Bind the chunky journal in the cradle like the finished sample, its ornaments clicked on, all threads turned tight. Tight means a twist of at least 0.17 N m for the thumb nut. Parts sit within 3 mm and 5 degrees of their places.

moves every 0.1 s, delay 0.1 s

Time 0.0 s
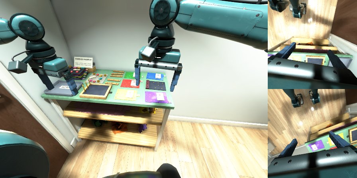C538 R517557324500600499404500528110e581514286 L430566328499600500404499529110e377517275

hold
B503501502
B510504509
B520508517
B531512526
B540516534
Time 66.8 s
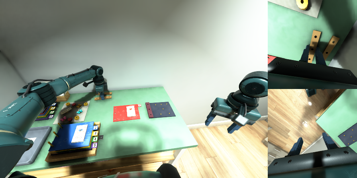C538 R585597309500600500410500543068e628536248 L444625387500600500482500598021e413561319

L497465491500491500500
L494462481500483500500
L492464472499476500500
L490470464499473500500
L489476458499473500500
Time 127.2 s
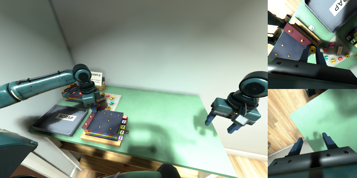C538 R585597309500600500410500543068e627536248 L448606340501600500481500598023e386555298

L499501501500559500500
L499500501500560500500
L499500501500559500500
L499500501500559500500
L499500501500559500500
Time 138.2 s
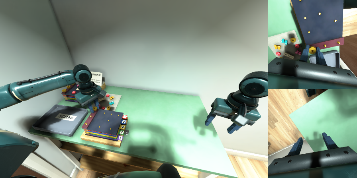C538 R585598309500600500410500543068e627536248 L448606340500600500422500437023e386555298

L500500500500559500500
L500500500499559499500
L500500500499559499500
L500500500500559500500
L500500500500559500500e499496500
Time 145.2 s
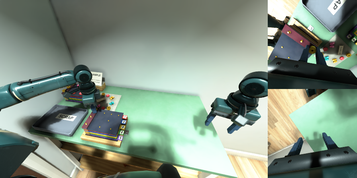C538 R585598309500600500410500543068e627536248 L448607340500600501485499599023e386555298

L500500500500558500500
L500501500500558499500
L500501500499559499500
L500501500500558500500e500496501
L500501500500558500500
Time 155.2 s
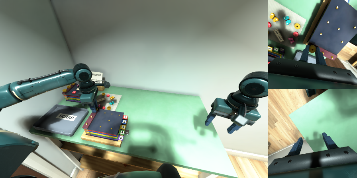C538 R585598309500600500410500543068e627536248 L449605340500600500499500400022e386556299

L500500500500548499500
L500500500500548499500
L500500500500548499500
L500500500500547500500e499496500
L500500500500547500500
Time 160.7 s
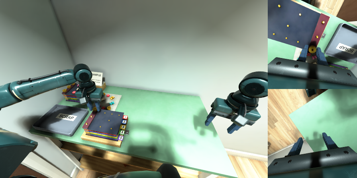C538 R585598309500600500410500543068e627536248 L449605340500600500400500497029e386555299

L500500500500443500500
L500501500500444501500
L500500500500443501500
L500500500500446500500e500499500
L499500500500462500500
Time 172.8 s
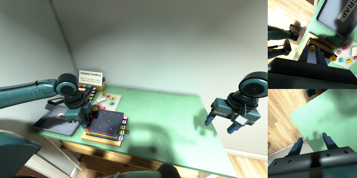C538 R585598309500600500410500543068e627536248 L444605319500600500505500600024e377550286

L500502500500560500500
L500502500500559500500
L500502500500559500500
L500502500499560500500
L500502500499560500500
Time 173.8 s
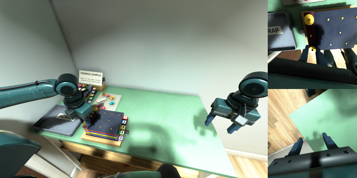C538 R585598309500600500410500543068e627536248 L445605319500600500580500441024e377550286

L500502500500514500500
hold
hold
L500501500499498500510
L500500500499492500505
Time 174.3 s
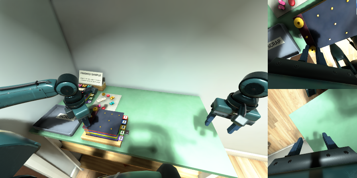C538 R585598309500600500410500543068e627536248 L445606319500600500567500426030e377550286

L500499500500473500500
L500499500501454500500
L500499500501444500500
L500500500500442501500
L500500500500442501500
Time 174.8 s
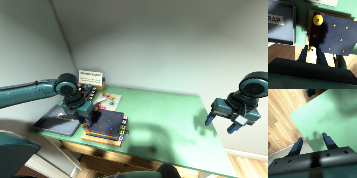C538 R585598309500600500410500543068e628536248 L445605319500600500600500495029e377550286

L500500500500442500500
L500500500500442500500
L500500500500442500500
L500500500500442501500
L500500500500442501500
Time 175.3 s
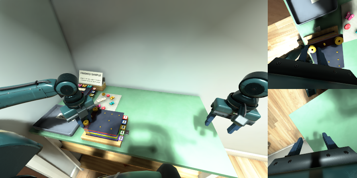C538 R585598309500600500410500543068e628536248 L445605319500600500553500585029e377550286

L500500500500442500500e500498500
L500500500500441500500
L500500500500441501500
L500501500500442501500
L500500500500443500500
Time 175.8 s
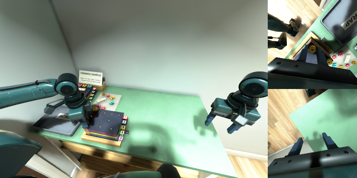C538 R585598309500600500410500543068e628536248 L445605319500600500461500592029e377550286

L500500500500442500500
L500500500500442501500
L500500500500442501500
L500500500501442500500e500496500
L500500500501442500500
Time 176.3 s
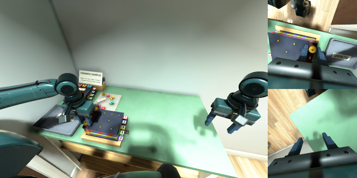C538 R585598309500600500410500543068e628536248 L445605319500600500400500500029e377550286

L500500500500442500500
L500500500500442500500
L500500500500442501500
L500500500500442501500
L500500500500442500500
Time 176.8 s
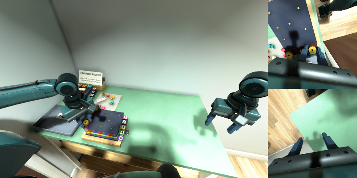C538 R585598309500600500410500543068e628536248 L445605319500600500443500418029e377550286

L500500500500446500491
L500500500500463500500
L500500500500487500500
L500500500500519500500
L500500500500545500500
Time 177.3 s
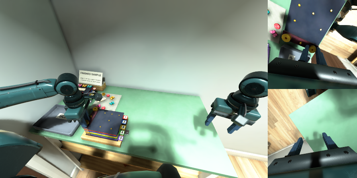C538 R585598309500600500410500543068e627536248 L445605319500600500492500400024e377550286

L500500500500557499500
L500500500500559499500
L500500500500559500500
L500500500500559500500
L500500500500560499500
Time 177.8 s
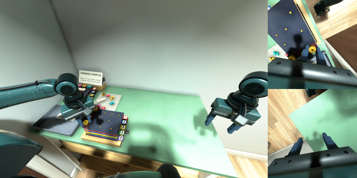C538 R585598309500600500410500543068e628536248 L445605319500600500414500449024e377550286

L500500500500559499500e500496500
L500500500500559500500
L500500500500559500500
L500500500500559500500
L500500500499559500500
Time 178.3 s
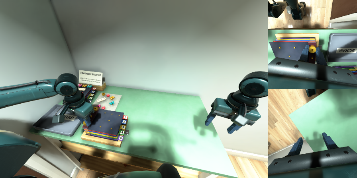C538 R585598309500600500410500543068e628536248 L445605319500600500415500552024e377549286

L500500500499559500500
L500500500500559499500
L500500500500559499500
L500500500500560499500
L500500500500559500500
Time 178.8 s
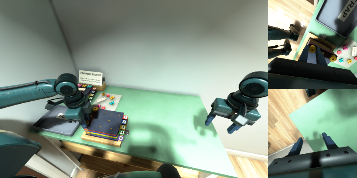C538 R585598309500600500410500543068e628536248 L445605319500600500517500599024e377550286

L500500500500559500500
L500500500500560500500
L500500500499559500500
L500500500499559500500
L500500500500559500500e500496501
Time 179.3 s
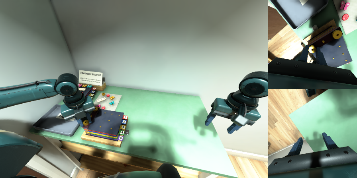C538 R585598309500600500410500543068e628536248 L445605319500600500591500542024e377550286

L500500500500559499500
L500500500500559499500
L500500500500559499500
L500500500500556500500
L500500500500536500500
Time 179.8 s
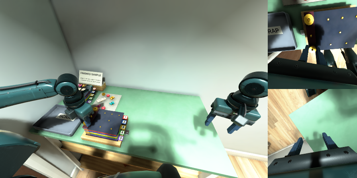C538 R585598309500600500410500543068e628536248 L445605319500600500580500440024e377549286

hold
hold
hold
L500500500500498500510
L500500500500492500505
L500500500500473500500
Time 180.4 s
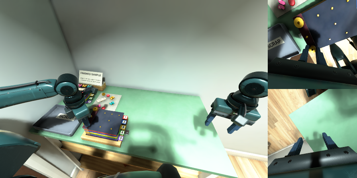C538 R585598309500600500410500543068e627536248 L445605319500600500568500426028e377549286

L500500500500454500500
L500500500500444500500
L500500500500442500500
L500500500500442501500
L500500500500442501500
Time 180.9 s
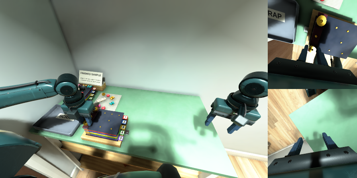C538 R585598309500600500410500543068e628536248 L445605319500600500600500494029e377550286

L500500500500441500500
L500500500500442500500
L500500500500442501500
L500500500500442501500
L500500500501442500500e500496500
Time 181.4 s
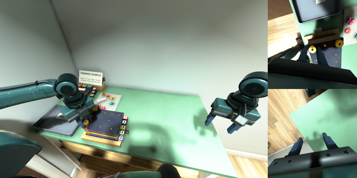C538 R585598309500600500410500543068e628536248 L445605319500600500544500590029e377550286

L500500500501441500500
L500500500500442500500
L500501500499442500500
L500500500500442501500
L500500500500441501500
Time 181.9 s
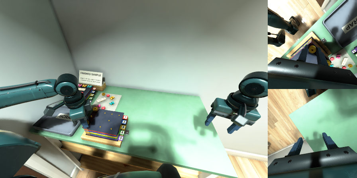C538 R585598309500600500410500543068e628536248 L445605319500600500443500582029e377550286

L500500500500442500500
L500500500500442500500
L500500500500442500500
L500500500500441501500
L500500500500441501500
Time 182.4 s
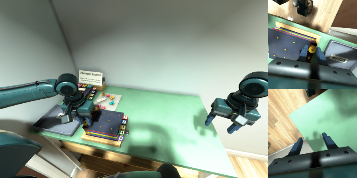C538 R585598309500600500410500543068e628536248 L445605319500600500400500501029e377550286

L500500500501442500500
L500500500501443500500
L500500500500442500500
L501500500500442500500
L500500500500446501491e499497501
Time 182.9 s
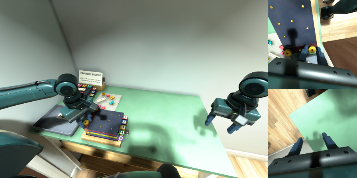C538 R585598309500600500410500543068e628536248 L444605319500600500452500412029e377550286

L500500500500463501500
L500500500500487500500
L500500500500519500500
L500500500500545499500
L500500500500557499496
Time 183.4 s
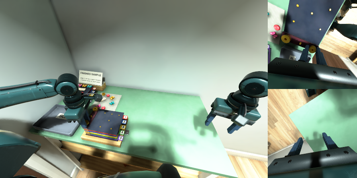C538 R585598309500600500410500543068e628536248 L445605319500600500482500402024e377549286

L500500500500558500500
L500500500500558500500
L500500500500559500500
L500500500499559500500
L500500500499559500500
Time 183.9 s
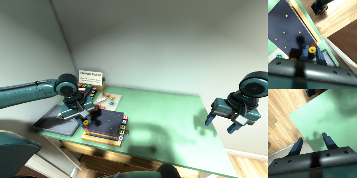C538 R585598309500600500410500543068e627536248 L445605319500600500409500459024e377550286

L500500500500559499500
L500500500500559499500
L500500500500559500500
L500500500500559500500
L500500500500559500500
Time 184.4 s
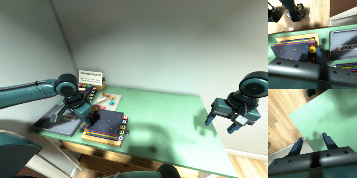C538 R585598309500600500410500543068e628536248 L445605319500600500421500561024e377550286

L500500500499559500500
L500500500499559500500e499496501
L500500500500559499500
L500500500500559499500
L500500500500559500500
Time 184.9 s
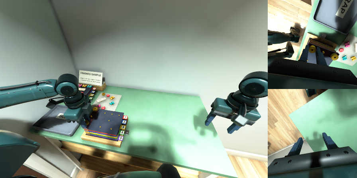C538 R585598309500600500410500543068e627536248 L444606319500600500516500599024e377549286

L500500500500559500500
L500500500499559500500
L500500500499559500500
L500500500500559499500
L500500500500559499500
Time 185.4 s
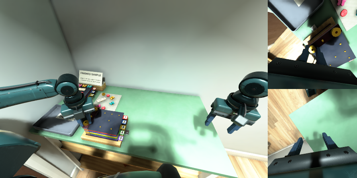C538 R585598309500600500410500543068e628536248 L444606319500600500595500532024e377549286

L500500500500559500500
L500500500500559500500
L500500500500555500500
L500500500500535500500
L500500500500514500500
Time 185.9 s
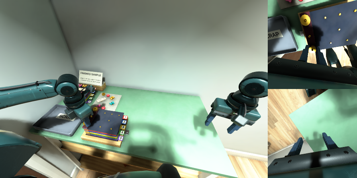C538 R585598309500600500410500543068e627536248 L445606319500600500575500433024e377550286

hold
hold
L500500500500498500510
L500500500500492500505
L500500500500473500500
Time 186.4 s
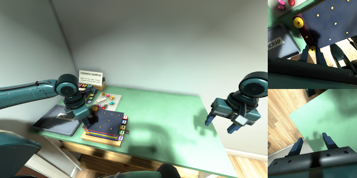C538 R585598309500600500410500543068e628536248 L445606319500600500567501426029e377550286

L500500500500454500500
L500500500500445500500
L500500500500443500500
L500500500500442500500
L500500500500442500500e501497501
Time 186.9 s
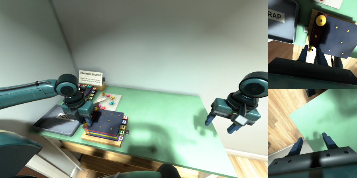C538 R585598309500600500410500543068e628536248 L445606319500600500600500493029e377550286

L500500500500443501500
L500500500500443501500
L500500500500443501500
L500500500500443500500
L500500500500443500500
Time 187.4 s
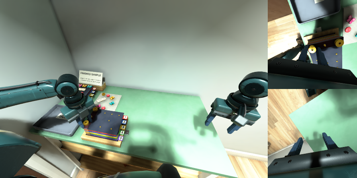C538 R585598309500600500410500543068e628536248 L445606319500600500556500583029e377550286

L500500500500443501500
L500500500500443501500
L500500500501443500500
L500500500501443500500
L500500500500443500500
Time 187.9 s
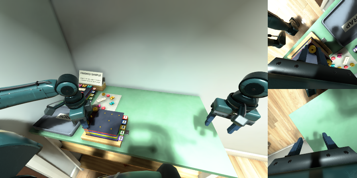C538 R585598309500600500410500543068e627536248 L445606319500600500456500590029e377550286

L500500500500443500500
L500500500500443501500
L500500500500443501500e499498501
L500500500500443500500
L500500500500443500500
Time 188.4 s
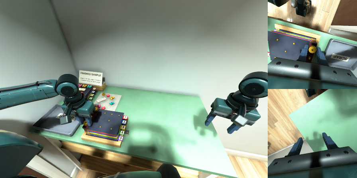C538 R585598309500600500410500543068e628536248 L445606319500600500400500507029e377550286

L500500500500443500500
L500500500500443500500
L500500500500443500500
L500500500500443501500
L500500500500446501491
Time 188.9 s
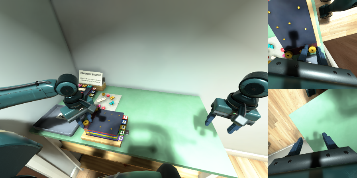C538 R585598309500600500410500543068e627536248 L445606319500600500444500417029e377550286

L500500500501464500500
L500500500501487500500
L500500500500518500500
L500500500500544500500
L500500500500556500500
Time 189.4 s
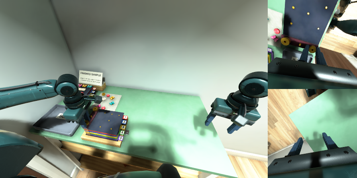C538 R585598309500600500410500543068e628536248 L445606319500600500482500402024e377550286

L500500500499558500500
L500500500499557500500
L500500500499558499500
L500500500500558499500e500496500
L500500500500558500500
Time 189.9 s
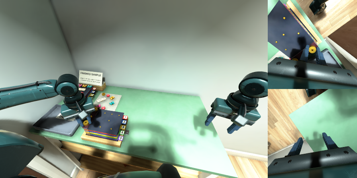C538 R585598309500600500410500543068e628536248 L445606319500600500403500476023e377550286

L500500500500558500500
L500500500500558500500
L500500500500558499500
L500500500499558499500
L500500500499558500500
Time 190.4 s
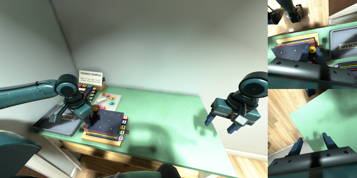C538 R585598309500600500410500543068e628536248 L445606319500600500431500573023e377550286

L500500500500558500500
L500500500500559500500
L500500500500558499500
L500500500500558499500
L500500500500558500500
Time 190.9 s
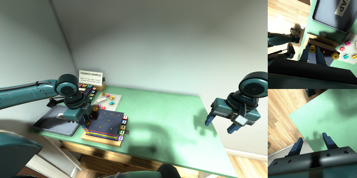C538 R585598309500600500410500543068e627536248 L445606319500600500530500595023e377550286

L500500500500558500500
L500500500500558500500
L500500500500558500500e500496501
L500500500500558500500
L500500500499558499500
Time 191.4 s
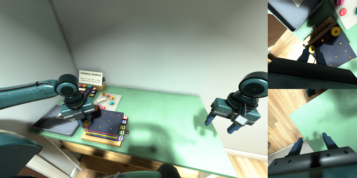C538 R585598309500600500410500543068e628536248 L445606319500600500595500530023e377550286

L500500500499558499500
L500500500500558500500
L500500500500554500500
L500500500500535500500
hold
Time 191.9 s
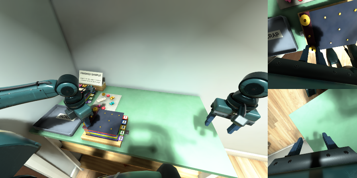C538 R585598309500600500410500543068e627536248 L445606319500600500569500428023e377550286

hold
hold
L500500500500498500506
L500500500500492500500
L500500500500474500500
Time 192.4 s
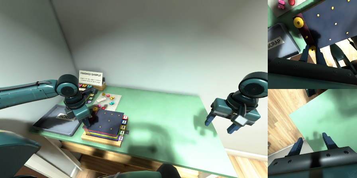C538 R585598309500600500410500543068e628536248 L445606319500600500567500425027e377550286

L500500500500455500500
L500500500500446500500
L500500500500444500500
L500500500500443500500
L500500500500443501500
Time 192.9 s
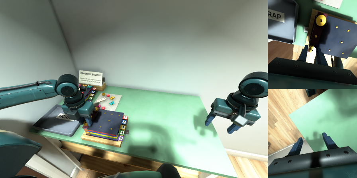C538 R585598309500600500410500543068e628536248 L445606319500600500600500492029e377550286

L500500500500443501500
L500500500501444501500
L500500500501444500500
L500500500500444500500
L500500500500444500500e500497501
